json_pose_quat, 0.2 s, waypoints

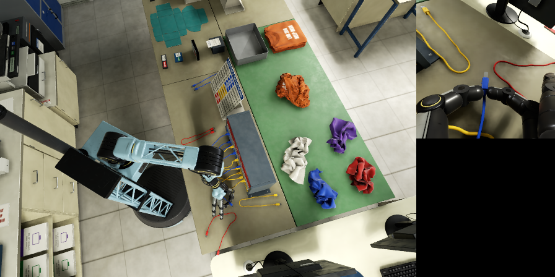R 154 -611 39, -24 -67 -70, -97 20 15, 4, tips 0 -16 158, 30 113 167, 0 12 160, -30 125 156. Camera -26 -639 1659, 30 22 -93, 48 -88 -5
{"arm": {"position": [0.154, -0.611, 0.039], "rotation": [0.338, 0.603, -0.697, 0.188], "gripper": 0.004, "thumb": [0.000, -0.016, 0.158], "index": [0.030, 0.113, 0.167], "middle": [0.000, 0.012, 0.160], "ring": [-0.030, 0.125, 0.156]}}

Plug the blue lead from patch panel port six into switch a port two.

{"arm": {"position": [0.155, -0.606, 0.019], "rotation": [0.343, 0.589, -0.709, 0.180], "gripper": 0.000, "thumb": [0.000, -0.001, 0.148], "index": [0.030, 0.112, 0.167], "middle": [0.000, -0.013, 0.143]}}
